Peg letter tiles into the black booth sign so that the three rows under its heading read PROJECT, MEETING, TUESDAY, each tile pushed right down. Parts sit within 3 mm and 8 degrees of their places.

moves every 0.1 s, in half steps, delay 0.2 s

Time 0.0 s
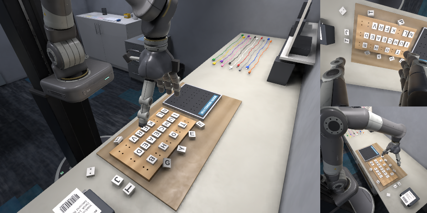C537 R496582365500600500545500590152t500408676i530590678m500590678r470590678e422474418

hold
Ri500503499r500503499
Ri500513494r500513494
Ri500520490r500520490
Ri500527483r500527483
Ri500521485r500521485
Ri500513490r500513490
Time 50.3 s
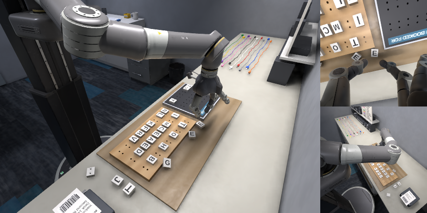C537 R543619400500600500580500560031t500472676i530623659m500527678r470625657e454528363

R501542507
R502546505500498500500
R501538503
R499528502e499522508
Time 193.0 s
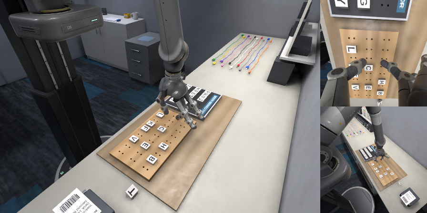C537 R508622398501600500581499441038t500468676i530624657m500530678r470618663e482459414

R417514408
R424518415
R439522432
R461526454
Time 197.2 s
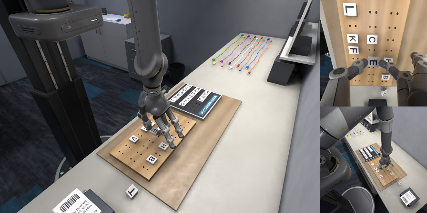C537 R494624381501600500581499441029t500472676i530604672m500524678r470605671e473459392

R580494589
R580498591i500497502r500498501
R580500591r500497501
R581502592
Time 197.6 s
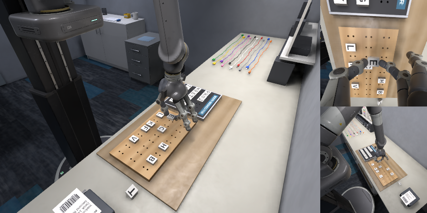C537 R512622402500600500581500441029t500472676i530597675m500524678r470599675e482459413

R580504589
R580508589i500499500r500498500
R580512589
R573516581
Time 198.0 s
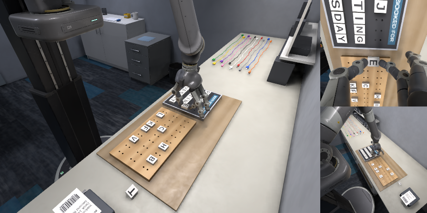C537 R530623422500600500581500441029t500472676i530595677m500524678r470595676e488464433

R562520571
R543522548
R525522528
R513516512
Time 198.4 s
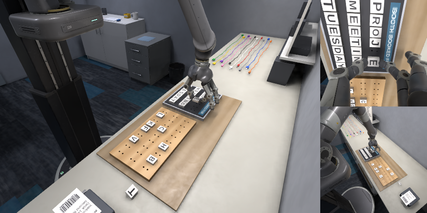C537 R545627439500600500581500441029t500472676i530594676m500524678r470594676e490474447

hold
hold
R498498499
hold
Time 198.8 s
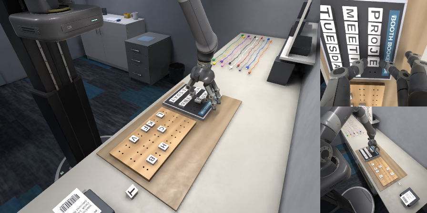C537 R547630441500600500581500441029t500472676i530594676m500524678r470594676e491479450

hold
R500502500
R500506500
R499510502
R499512502
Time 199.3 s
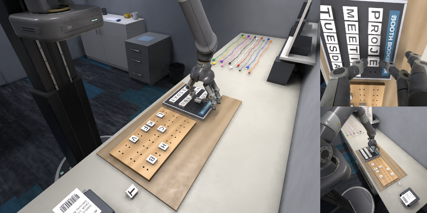C537 R547630441500600500581500441029t500472676i530594676m500524678r470594676e491479450

R500510500
R500510500
R500512500
R500512500
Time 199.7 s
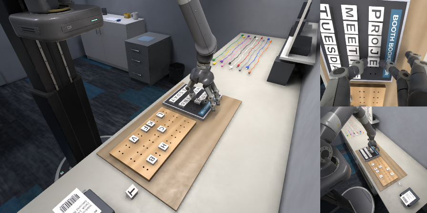C537 R547632441500600500581500441029t500472676i530594676m500524678r470594676e492481450

R500508500
hold
R498502499
hold
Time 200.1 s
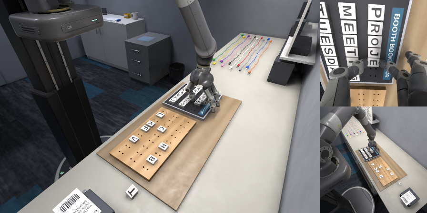C537 R547634441500600500581500441029t500472676i530594676m500524678r470594676e492483450

hold
Rt500504499m500495499
Rt500501500m500499500
Rt500498500m500501500
Rt500497500m500502500
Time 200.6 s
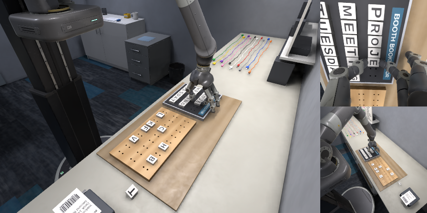C537 R547634441500600500581500441030t500472676i530594676m500525678r470594676e492483449

Rt500496500m500502499
hold
Ri500504498r500504498
Rt500497500m500501500
R500496500
R500488500t500497501
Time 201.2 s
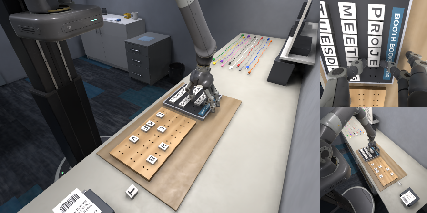C537 R547634441500600500581500441035t500470675i530596676m500528677r470596675e492483449

R496476494
R488464482t500499500i500504498r500504499
R474462459t500501500i500514492r500512494
R455470430i500516490m500501501r500515491
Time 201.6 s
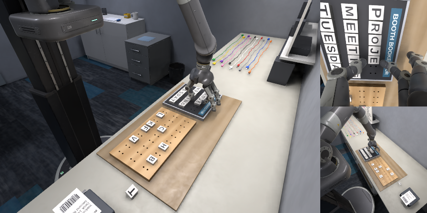C537 R546631440500600500581500441038t500467676i530598675m500528677r470598674e492480449

R440478409i500516490r500516490
R433484399i500512491r500513491
R433490399501502503500i500509493r500510493
R433494399i500506495r500507494
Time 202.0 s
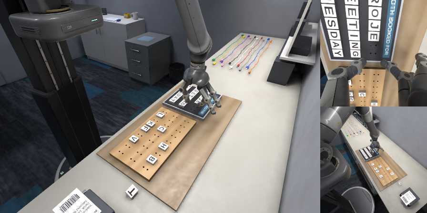C537 R535624424501600500581499441038t500468676i530617663m500529678r470616664e490470439

R433496399
R431496398
R429498398i500501499
R431498398500502500500
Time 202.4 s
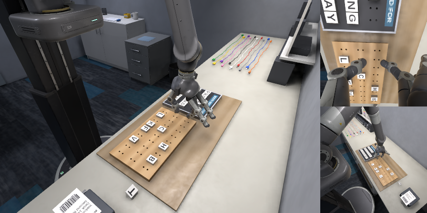C537 R520623402500600500580500441038t500468676i530624657m500529678r470624657e486463421

R433500399
R431502398
R434504397
R433506399
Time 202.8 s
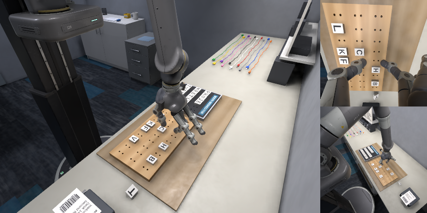C537 R505623379500600500580500440038t500468676i530625657m500529678r470624657e479461401

R432508401
R433510399500502500500
R432512397
R433514399
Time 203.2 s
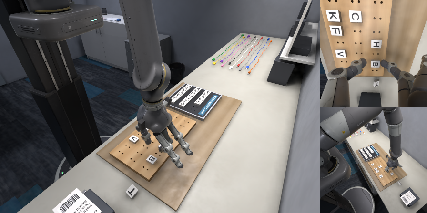C537 R490624357500600500580500440038t500468676i530625657m500529678r470624657e468462382

R435518404
R442524416
R454528432
R472530456
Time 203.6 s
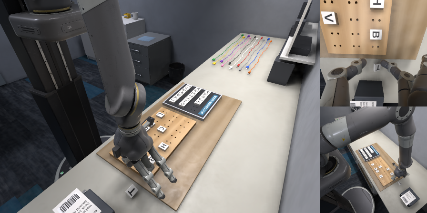C537 R476628335500600500580500439038t500468676i530625657m500529678r470624657e456467367

R485524479
R494510493
hold
hold
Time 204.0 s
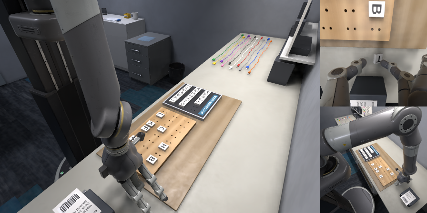C537 R470634327500600501580500439038t500468676i530625657m500529678r470624657e449474359

hold
R500490500
R501480498
R503474497503488503500
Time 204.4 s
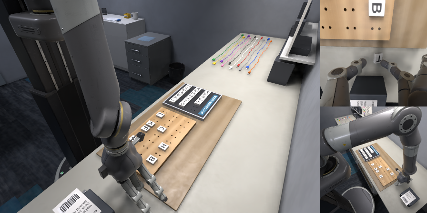C537 R470634326500600500580500439038t500468676i530625657m500529678r470624657e449474359

R505476498506472507500
R510486496511452509500
R512496492517436511500
R510500491519428512500
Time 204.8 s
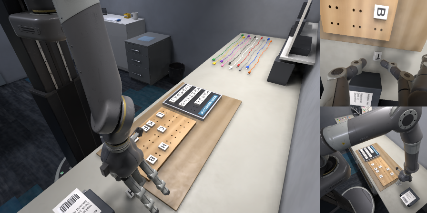C537 R471628326497600503588504452038t500468676i530625657m500529678r470624657e449470360

R512500492522428509500e506538491
R512502492525428508500e506548490
R513504495526430506500e502554486
R511508494529430503500e500556489
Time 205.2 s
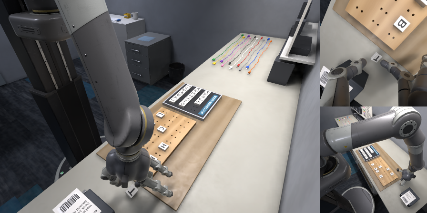C537 R473628324485598513599514507038t500468676i530625657m500529678r470625657e449477358

R509508493532432502500e504566491
R509512493530438501500
R509516495529446499500
R505520498522460498500
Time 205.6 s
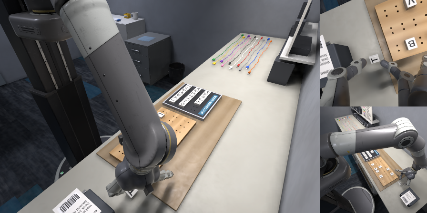C537 R475629323472593524580509559038t500468676i530625657m500529678r470625657e450489355

R501522498512476498500
R500516500504490500500
hold
hold
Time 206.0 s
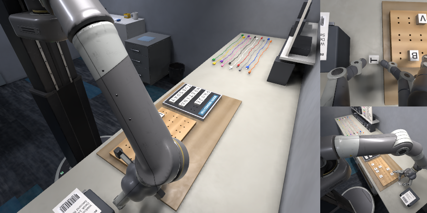C537 R476634323467590528562498578038t500468676i530625657m500529678r470625657e451502355

hold
R499502502
R498506504501500498500
R498510506
R496510505
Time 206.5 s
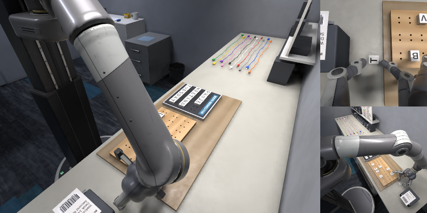C537 R476634323467590528562498578038t500468676i530625657m500529678r470625657e451503356

R497510503
R497508503
R497508503
R497510503
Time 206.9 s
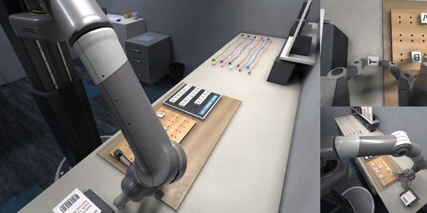C537 R475636324467590529562498578038t500468676i530625657m500529678r470625657e451504355

R497510503
hold
hold
Rt500501500m500499500
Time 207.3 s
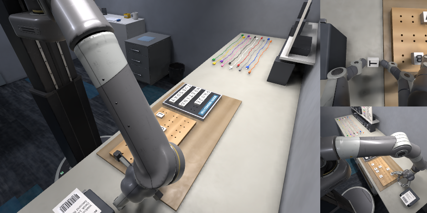C537 R474638324467590529562498578038t500468676i530625657m500529678r470625657e450506355

Rt500505500m500495500
Rm500495500
Rt500505500m500495500
Rt500501500m500498500
Rt500503499i500498502m500494498r500498502
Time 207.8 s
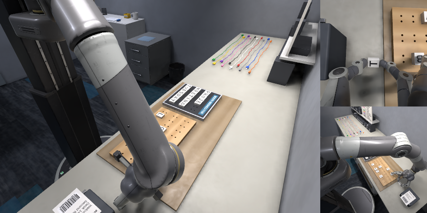C537 R474638324467590529562498578031t500472676i530625657m500526679r470625657e450505355

Rt500506498i500493506m500490496r500493506
R500494500t500507498i500493506m500489496r500493506
R500486500t500507498i500492506m500489497r500492506
R504472506503500499500i500492506r500492506
R509456515503498499500i500492506r500492506
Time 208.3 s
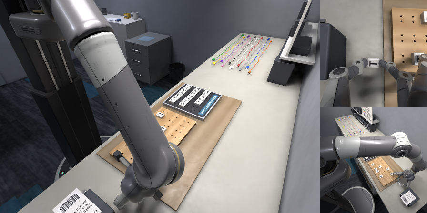C537 R474638324467590529562498578029t500472676i530620661m500524678r470619661e450505355

R524452538502488494500i500492505m500490497r500492505
R542458571503476486500i500492505r500492505
R553466593506464481500i500492505r500492505
R559474600506458479500i500492505r500492505
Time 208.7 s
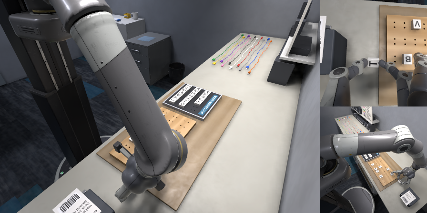C537 R477630328468590529559495581028t500472676i530610668m500524678r470610668e451495356

R562482603506456479500i500493504r500493504
R562486603506454479500
R562488603505454478500
R560490602505454478500
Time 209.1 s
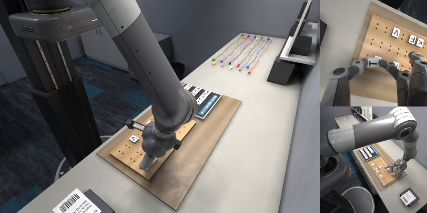C537 R490624350475594523530485594028t500472676i530600674m500524678r470600674e454480361

R560494602505452478500i500498501r500498500
R562496603502452479500
R562498603499452480500r500498501
R561498605499452480500
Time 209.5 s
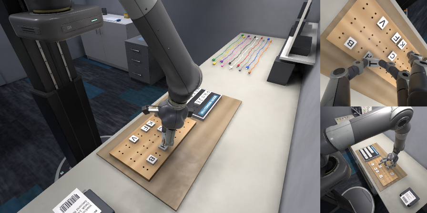C537 R503622372483597518492480598028t500472676i530598675m500524678r470597675e460474367

R561500605499452482500
R560504602496452483500
R560508602496452483500
R562510603495454485500
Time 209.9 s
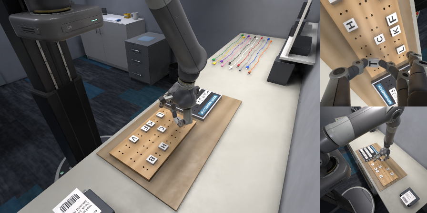C537 R517622395491599512454485587028t500472676i530597676m500524678r470596676e470472378

R558512595496462488500
R551516586496468490500
R538520565497478492500
R524522542500490496500
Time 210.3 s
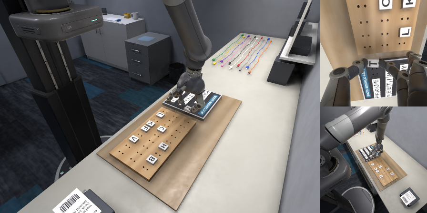C537 R531625418498600507426494567028t500472676i530597676m500524678r470595676e480474393

R513516521
hold
hold
hold
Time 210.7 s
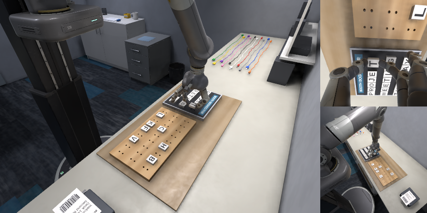C537 R537629428501600506419497559028t500472676i530597676m500524678r470595676e485479401

R500500500
R500502500
R500506500
R500508500
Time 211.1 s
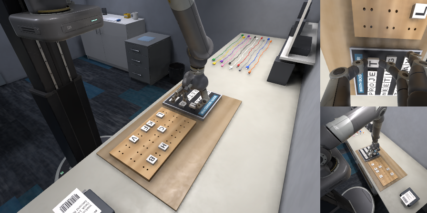C537 R537629428501600506419497559028t500472676i530597676m500524678r470595676e485479401

R501510498
R501510498
R500512500
R500512500
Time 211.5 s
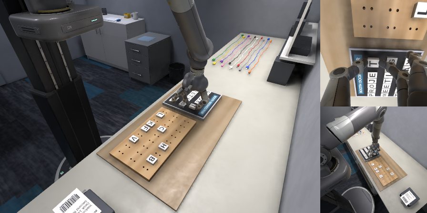C537 R537631428501600506419497559028t500472676i530597676m500524678r470595676e486480401

R500512500
R500508500
R500504500
hold
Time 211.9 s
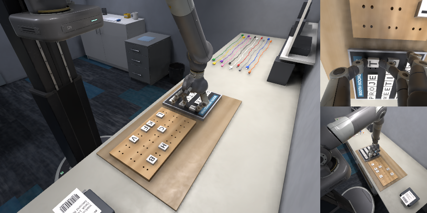C537 R537633428501600506419497559028t500472676i530597676m500524678r470595676e486483401

hold
Rt500505498m500493498
Rt500502500m500498500
Rt500499500m500501500
Rt500497500m500502500
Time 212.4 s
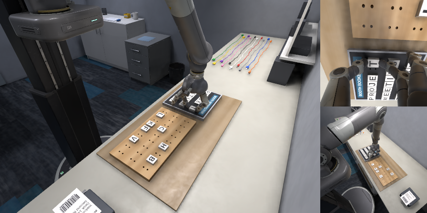C537 R537634428501600506419497559029t500472676i530597676m500524678r470595676e486483401

Rt500496500m500503500
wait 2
Rt500498500
R498498499t500498500
R498490499
R499478497500502500500t500499500i500509495m500501500r500510495
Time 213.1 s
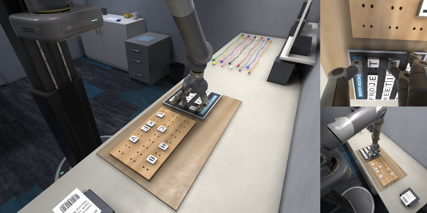C537 R537634428501600506419497559036t500469676i530597676m500528678r470595676e486483401

R492464493500510500500t500501500i500516491r500517490
R485458485499524502500i500516490r500517490
R475466477498548504500i500513491r500515489
R468478472500570504500r500513490
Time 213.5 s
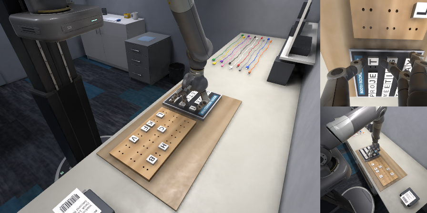C537 R537629427501600506421498561038t500467676i530606671m500529678r470604672e485478401

R469486470500578504500i500508494r500510492
R469490470500578506500
R469492470498578506500i500505495r500502498
R469494470498578504500i500505495
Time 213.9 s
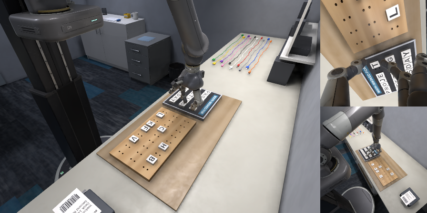C537 R531624421501600505458496591038t500468676i530618663m500529678r470622659e482469402

R468496472498578504500
R469496470498578504500
R470498473498578504500
R470498473498578504500
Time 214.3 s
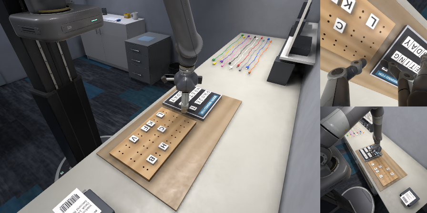C537 R524622415501600504518496598038t500468676i530623658m500529678r470624657e482464405

R471498471499578502500
R468500472499576502500
R469502470499578502500
R469502470499578502500
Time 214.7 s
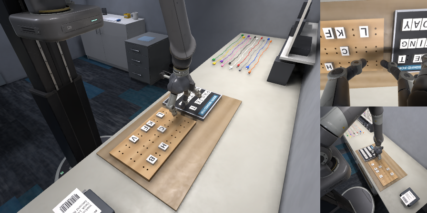C537 R517622409501600502571498570038t500468676i530624657m500529678r470624657e481461407

R469504470498576504500
R466506471499576502500
R467508469497578501500
R468508467497576501500
